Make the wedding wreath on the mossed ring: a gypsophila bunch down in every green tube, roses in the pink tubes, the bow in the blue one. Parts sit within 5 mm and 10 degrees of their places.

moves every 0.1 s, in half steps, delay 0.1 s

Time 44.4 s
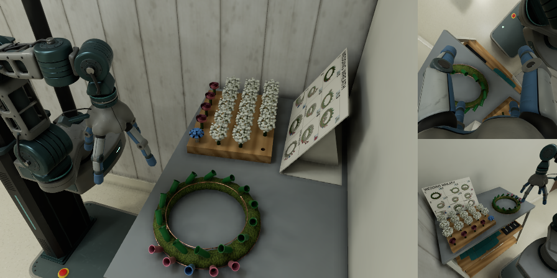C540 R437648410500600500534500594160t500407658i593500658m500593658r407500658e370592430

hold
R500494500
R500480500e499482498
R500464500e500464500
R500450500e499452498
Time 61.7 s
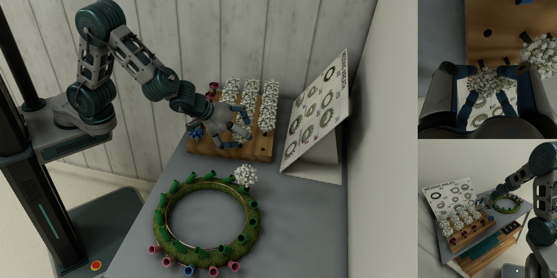C540 R521677463566571525551434555062t500460657i539500657m500541657r459500657e428583461

Rt500504500i495500500m500497500r504500500
Rt500504500i495500500m500497500
Rt500504500i495500500m500497500r504500500
Rt500499500i499500500m500501501
R500498500i501500500r504500501
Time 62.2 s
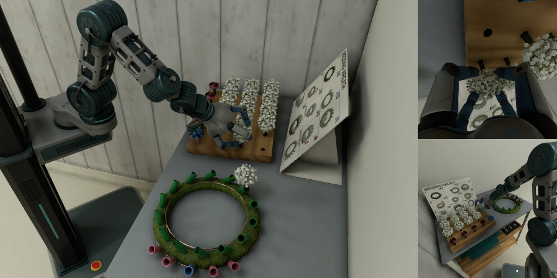C540 R521678463566571525551434555055t500464657i534500658m500538657r463500657e429583461

R501490502r500500501
R501478502t500507499i490500497m500491498r507500498
R500462500t500513496i480500493m500482494r515500494
R499450498t500516494i474500489m500476491r522500490
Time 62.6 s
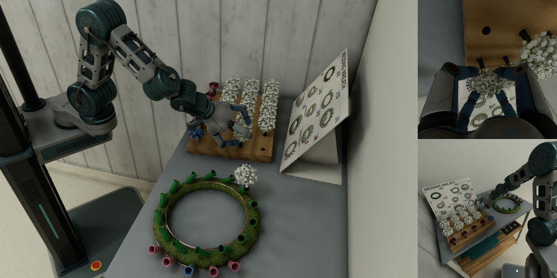C540 R521676464566571525551434555057t500463657i535500658m500539658r465500658e428582462

R500446489499506509500m500478491
R501452478497512520500t500514495i477500490r520500492
R501464468496518529500
R502474459495522532500i477500490
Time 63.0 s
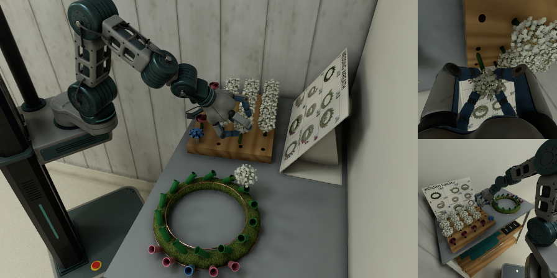C540 R521665461562575521557438554050t500466656i532500657m500535657r467500656e423580466

R501484451493524532500
R500490447490522531500
R499494445490524531500
R501498444490524531500
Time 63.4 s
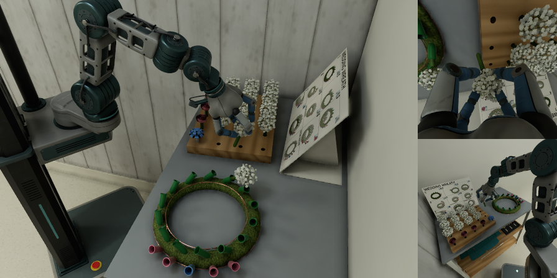C540 R520661451546588509577455546050t500466656i532500657m500535657r467500656e427581468

R500502442489524529500
R498506443487526528500
R495510446485526529500
R495514453484526527500
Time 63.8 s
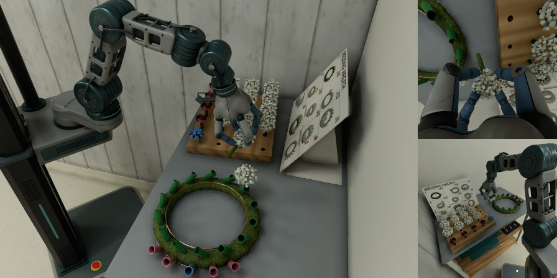C540 R520662439527596496591476533050t500466656i532500657m500535657r467500656e436584468

R496518459486524524500
R495520468485522523500
R492522479486518520500
R492522490489514517500
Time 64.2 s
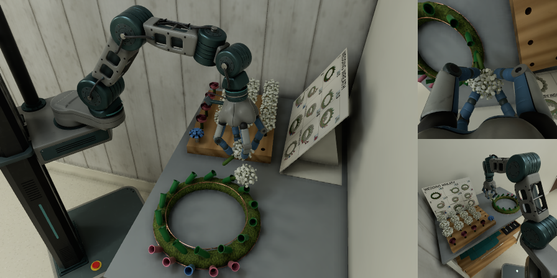C540 R518665430508598484598495519050t500466656i532500657m500535657r467500656e448591469

R492520495491512512500
R493518498493508509500
R496512499
hold
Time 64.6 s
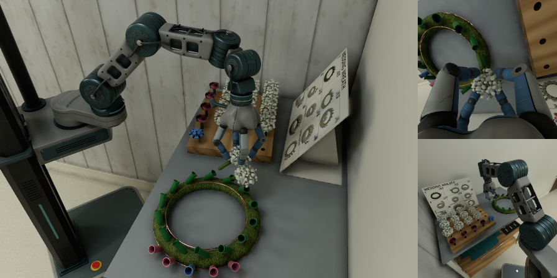C540 R516668428498598478599505510050t500466656i532500657m500535657r467500656e456596472

hold
R498500501
hold
hold
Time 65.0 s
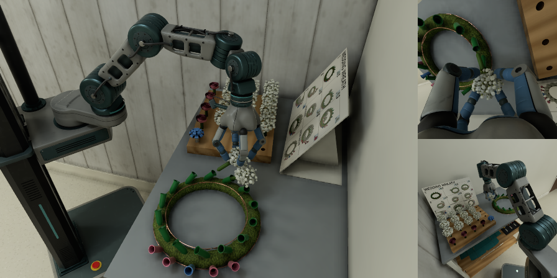C540 R516669428497597477599506510050t500466656i532500657m500535657r467500656e456596472

R494504500
R490510502499500498500
R487512500
R487512500
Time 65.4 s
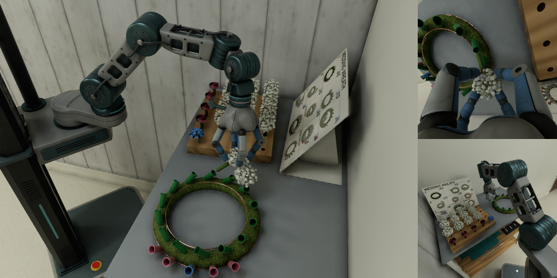C540 R515670428497597477599506510050t500466656i532500657m500535657r467500656e455595472

R487512500
R485512501i476500489r518500493
R483514500
R478520499
